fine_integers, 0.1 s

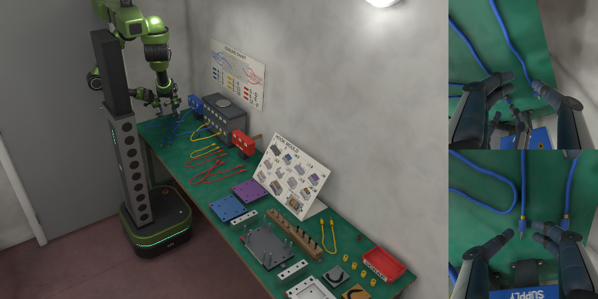R 337 176 877, 8 -1 -100, 10 99 0, 29, tips 0 -24 145, 12 22 147, -12 22 147. L 249 268 881, 33 -2 -95, 50 85 15, 28, tips 0 23 146, 12 -22 146, -12 -22 146. Base. Camera -582 -1905 2150, 44 69 -57, 84 -54 -1
33697,17582,87747,1584,30576,-51,2871,0,-2360,14541,1152,2221,14708,-1151,2220,14676,24860,26784,88137,7700,27071,944,2812,0,2312,14573,1152,-2226,14633,-1151,-2195,14638,0,0,0

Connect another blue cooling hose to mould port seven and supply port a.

33668,17551,86293,1451,30588,-61,3051,0,-2371,14547,1151,2321,14708,-1152,2243,14677,24875,26798,88133,7696,27069,944,2853,0,2363,14566,1152,-2235,14633,-1151,-2217,14647,-10,0,0
